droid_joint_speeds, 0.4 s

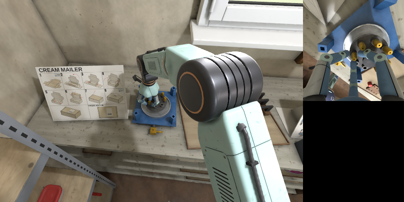R joints -40 45 77 -5 54 94, 450 392 938, 0 0 -100, 63 -78 0, 24, tips 0 -20 147, 18 11 146, -17 10 147. Torso joints 302. Base. Camera 40 234 1545, 56 20 -81, 33 -94 0

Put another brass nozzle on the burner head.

[0.01, -0.07, 0.02, 0.00, 0.05, -0.02, 0.82, 0.000, 0.000, 0.000, -0.004, -0.003, 0.000, 0.000, 0.000, 0.000, 0.000, 0.000, 0.000, 0.000]
